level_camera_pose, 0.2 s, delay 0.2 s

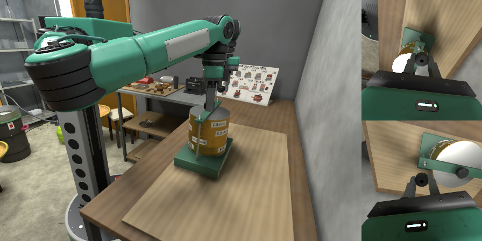R 93 192 551, 0 100 0, 7 0 100, 29. L 167 186 744, 1 100 0, 95 -1 -31, 31. Base. Camera 467, 1 41 91, 100 -3 0
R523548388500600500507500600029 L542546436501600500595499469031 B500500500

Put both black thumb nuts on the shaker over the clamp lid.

R521547391500600500502500600019 L539548435500600500596500471000
